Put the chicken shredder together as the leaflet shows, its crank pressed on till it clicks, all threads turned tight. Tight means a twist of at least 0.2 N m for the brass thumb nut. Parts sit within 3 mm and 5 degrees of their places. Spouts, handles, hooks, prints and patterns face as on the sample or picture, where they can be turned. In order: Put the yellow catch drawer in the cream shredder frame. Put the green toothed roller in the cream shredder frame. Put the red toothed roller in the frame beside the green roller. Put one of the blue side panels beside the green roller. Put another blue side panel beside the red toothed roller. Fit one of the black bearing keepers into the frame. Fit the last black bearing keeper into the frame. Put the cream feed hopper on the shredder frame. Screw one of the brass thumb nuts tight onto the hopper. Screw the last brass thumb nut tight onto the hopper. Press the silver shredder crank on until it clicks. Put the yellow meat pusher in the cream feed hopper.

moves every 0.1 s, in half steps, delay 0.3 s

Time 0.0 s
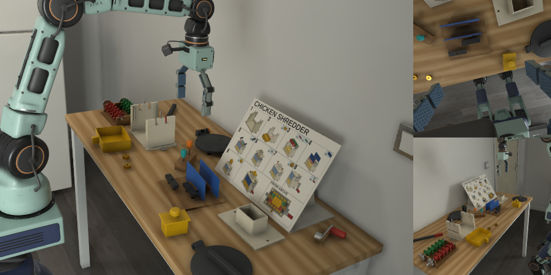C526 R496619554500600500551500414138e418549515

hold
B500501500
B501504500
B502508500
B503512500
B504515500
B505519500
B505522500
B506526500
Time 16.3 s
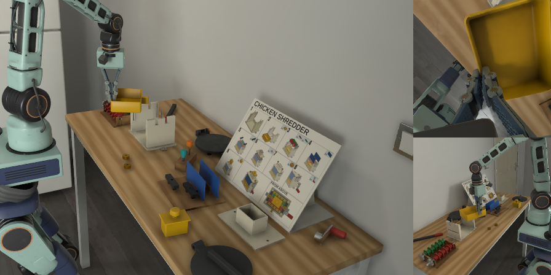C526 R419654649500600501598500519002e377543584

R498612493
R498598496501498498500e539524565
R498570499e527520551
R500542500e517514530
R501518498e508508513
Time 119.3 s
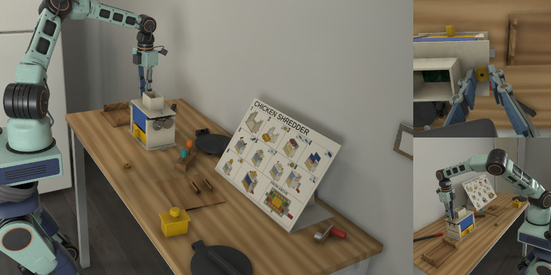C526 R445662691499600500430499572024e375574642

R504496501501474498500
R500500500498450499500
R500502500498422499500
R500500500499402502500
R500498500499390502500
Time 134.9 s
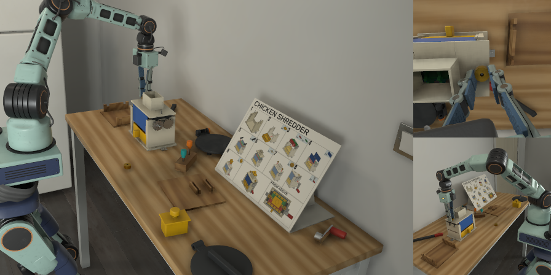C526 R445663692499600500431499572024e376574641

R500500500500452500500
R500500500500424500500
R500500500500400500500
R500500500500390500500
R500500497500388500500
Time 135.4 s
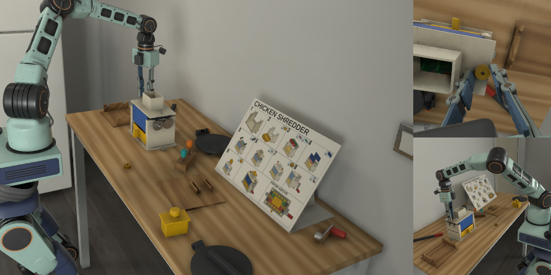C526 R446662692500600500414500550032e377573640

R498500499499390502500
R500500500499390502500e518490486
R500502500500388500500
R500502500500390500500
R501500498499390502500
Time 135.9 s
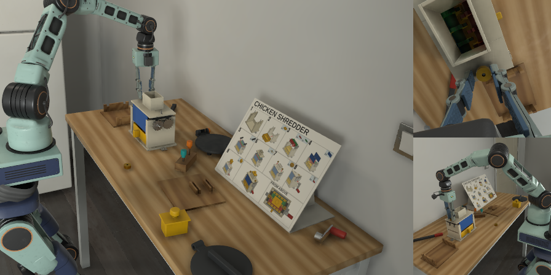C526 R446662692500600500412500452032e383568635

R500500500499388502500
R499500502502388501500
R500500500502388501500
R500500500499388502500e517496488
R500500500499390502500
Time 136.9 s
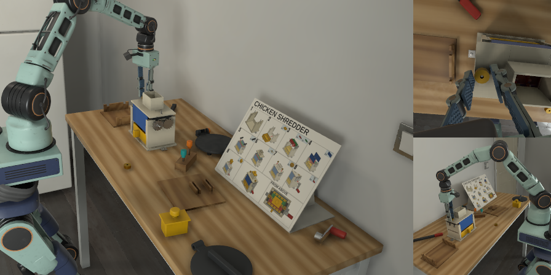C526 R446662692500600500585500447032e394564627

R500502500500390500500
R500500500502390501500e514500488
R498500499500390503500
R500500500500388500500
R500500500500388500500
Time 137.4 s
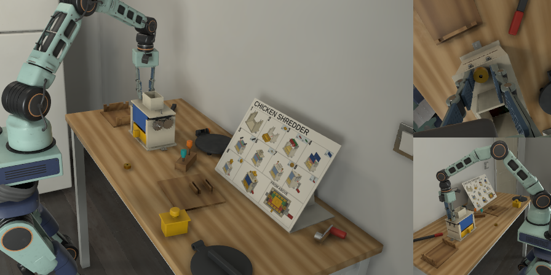C526 R446662692500600500589500546032e400563623

R500500500500390500500
R499502502500388500500
R500502500500390503500
R498500499500392503500
R500500500500410500500
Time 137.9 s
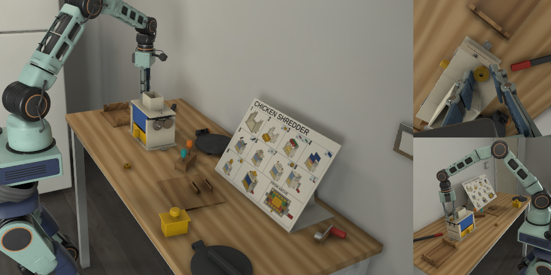C526 R446662692500600500505500600032e406564619

R499500502500436500500
R499500502500464500500
R500500500500486500468
R500500500500500500500
R500500500500508500500
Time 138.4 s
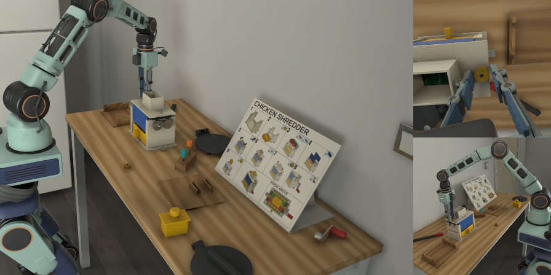C526 R446662692500600500432500573032e411565616

R500500500502526501500
R500500500500550500500e484494508
R500500500500578500500
R500500500501600498500
R499500502500608497500
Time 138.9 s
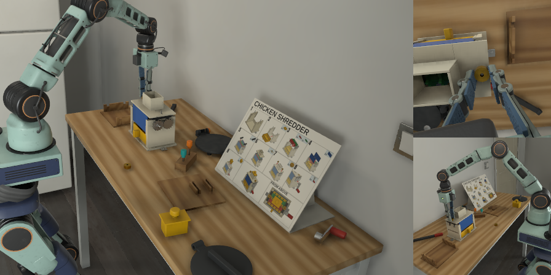C526 R446662691500600500440500580025e411565616

R499500502498612499500
R500500503500612500500
R500498503500610500500
R500498503500610500500
R500498503500612500500
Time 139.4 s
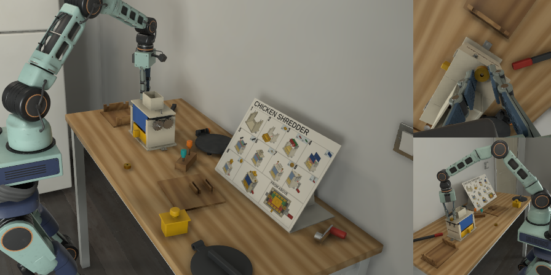C526 R446663691500600500531500595025e405563619

R502498504498612499500
R502498504500612497500e474504518
R502498504501610498500
R504498505501612498500
R504498501501612498500
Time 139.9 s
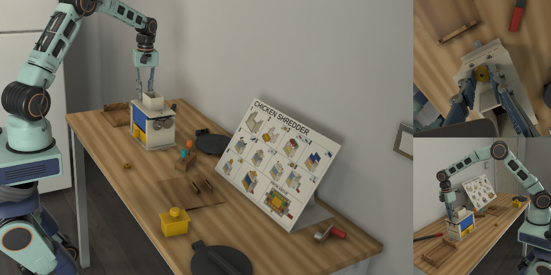C526 R445663691499600499597501522025e400563623

R504498501500614497500
R504498501500612497500
R504498501500612497500
R504498501500612497500e473506519
R504498501500612497500
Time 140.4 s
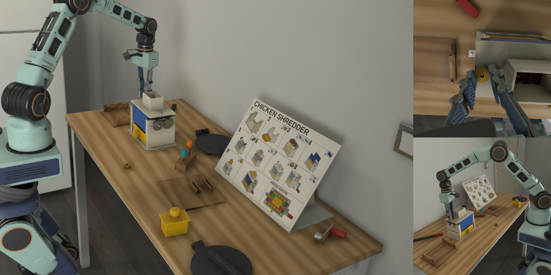C526 R445663691499600500568500427024e394564627

R504496501500612497500
R504496501500612497500
R506496502500610497500
R506496502500612497500
R506496502500612497500
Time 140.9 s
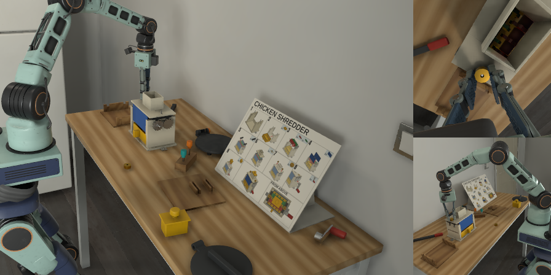C526 R445663691499600500471500404024e388566631

R506496502500612497500e473516522
R506496502500612497500
R506496502500612497500
R506494502500612497500
R506494502501606496500
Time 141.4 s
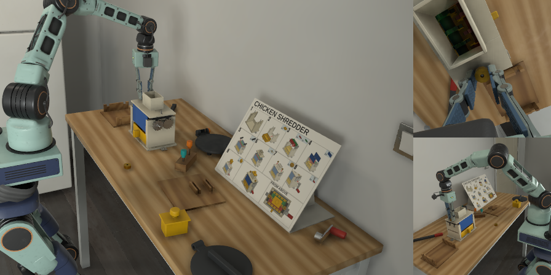C526 R445663691499600500403499477024e383569636

R506494502501586496500
R506494502501564496500
R506494502501536498500
R506494502501512498500
hold
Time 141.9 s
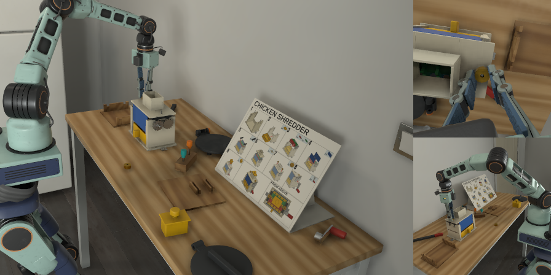C526 R445663691499600500423499564024e377573640

hold
R500500500500500500500
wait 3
R500500500500498500510
R500500500500500500508
R500500500500500500500
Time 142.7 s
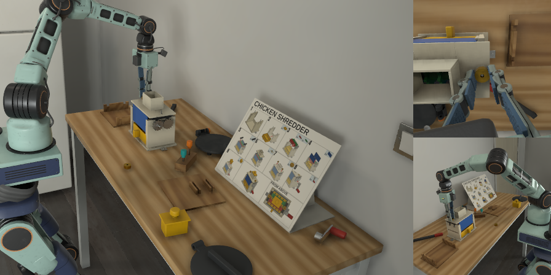C526 R445663691499600500430500572024e376573641

hold
R503500500500492500500
R504496501501472498500
R504496501501446498500
R503498500500420500500
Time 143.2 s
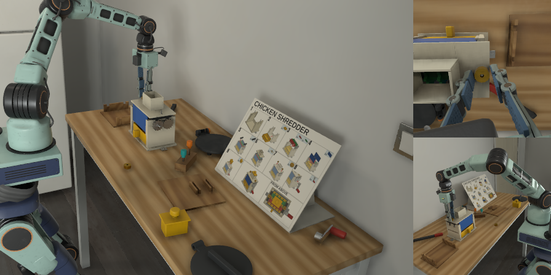C526 R445663691499600500429500571032e376573641

R502500501500402500500
R500500500500396500500
R500500497500396500500
R500500500499396502500
R500500500499394502500e517492488
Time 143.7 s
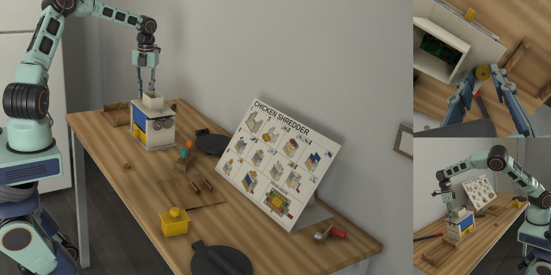C526 R446663692500600500401500512032e380570638

R500500500500396500500
R500500500500396500500
R500500500500396500500
R500500500500402500500
R500500500499424502500
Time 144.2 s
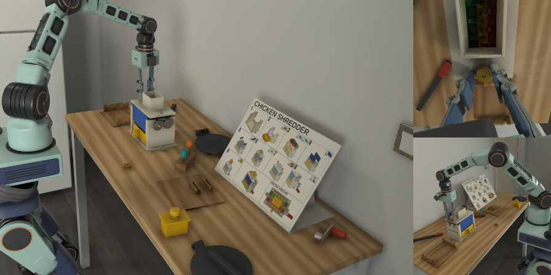C526 R446663691500600500435500424032e385567634

R500500500499450502500
R500502500500476500500
hold
hold
R500500500500500500468
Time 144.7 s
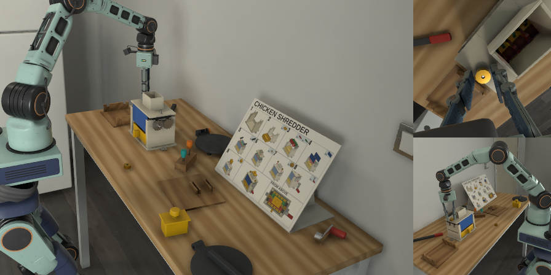C526 R446663692500600500499500400032e390565630

hold
hold
hold
hold
hold
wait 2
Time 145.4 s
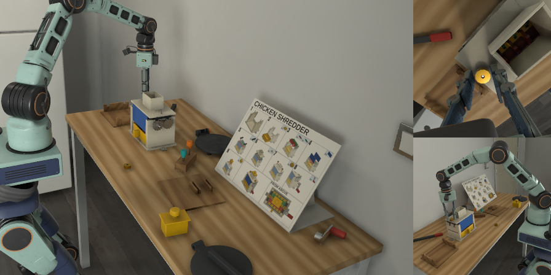C526 R446663691500600500500500400028e390565630

R499500502500502500500
R500500503500518500500
R500500503500540500500
R500500503500566500500
R500500503500590500500
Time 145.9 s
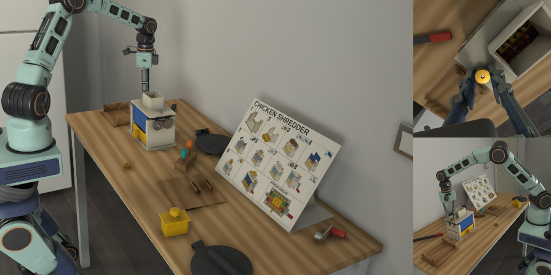C526 R446663691500600500498500400025e390565630

R500500503501602498500
R502498504501606498500e473512519
R502498504501608498500
R502500501500474500500
R503500500
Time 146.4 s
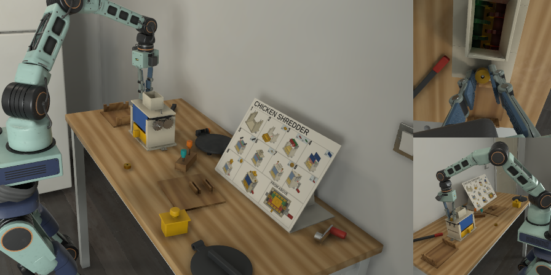C526 R446663691499600500432499427025e387566632

hold
hold
hold
R503500500500506500500
R503500500500512500500
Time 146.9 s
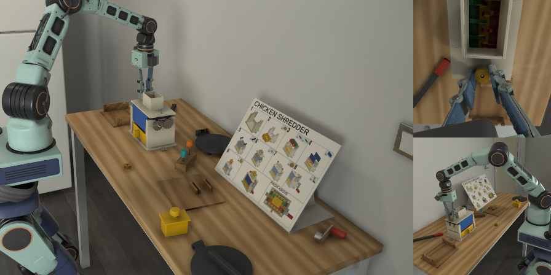C526 R445663691499600500433499426025e386567633

R503500500500522500500
R500500500500528500500
R500500500500524497500
R502500501500518497500
R502500501500512500500
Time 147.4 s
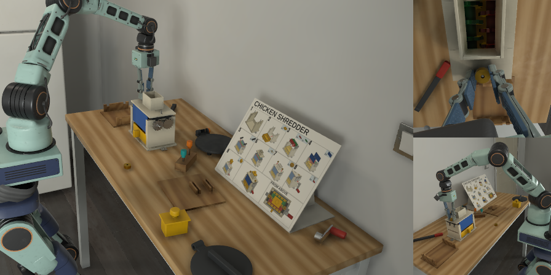C526 R445663691499600500426499432026e386567633

hold
hold
R502500501500510500500
R502500501500518500500
R500500503501514498500
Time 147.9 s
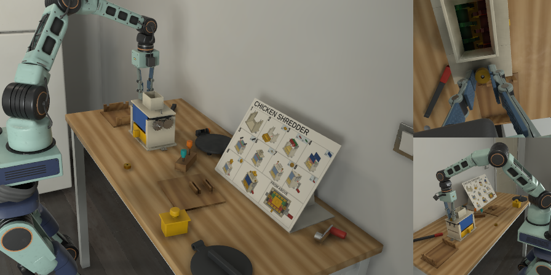C526 R445663691499600499420499441026e385568634

hold
hold
R500500503500516500500
R500500503500528500500
R502500501500522500500
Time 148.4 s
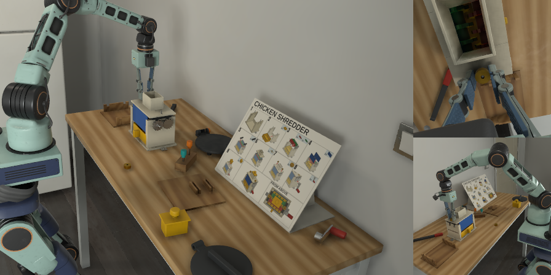C526 R445663691499600499415499447026e384568634

hold
hold
R502500501501504498500
R502500501501510498500
R503500502500518500500
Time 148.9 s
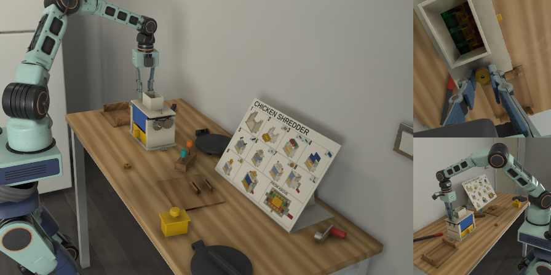C526 R445663691499600499409499459025e384568635

R503500502500522500500
R503500502501520498500
R503498502501514498500
hold
hold
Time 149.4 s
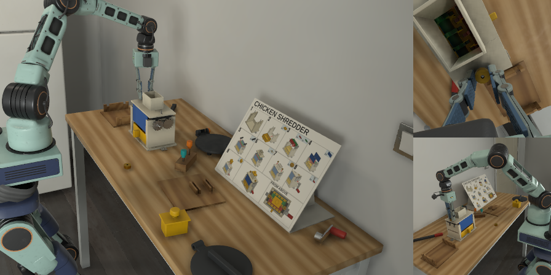C526 R445663691499600499404499472025e383569636

R504498501501508498500
R504498501501514498500
R504498501501522498500
R503498502500530500500
R503498502500528500500
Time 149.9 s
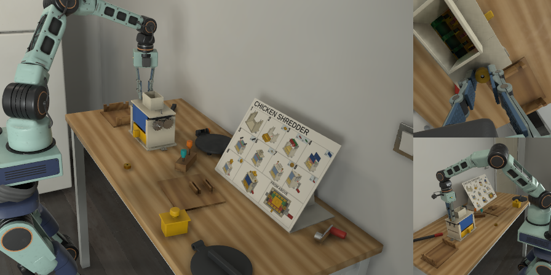C526 R445663691499600499402499480024e382569636

R504498501501522498500
hold
hold
R504498501498504499511
hold
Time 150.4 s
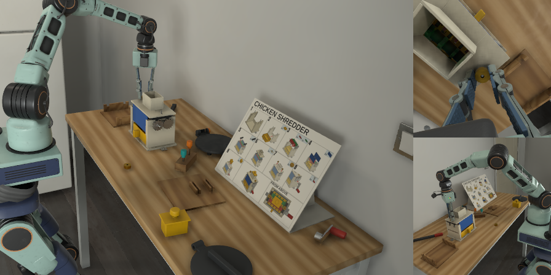C526 R445663691499600500400499498025e382569637

hold
hold
hold
R500488500
R500472500
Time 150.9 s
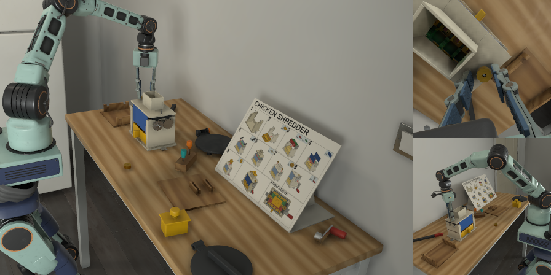C526 R446663691499600499400499500036e382570637

R498448499502498501500
R498434493502492501506
R499442474500474500500
R499458459500454500500
R496478442500436500500
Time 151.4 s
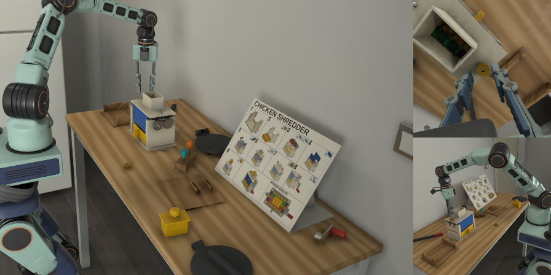C526 R445655691499600500400499498036e381568635

R496494429500424500500
R494500425497418500500
R494500425497416500500
R495500426499418502500
R495500424499418502500
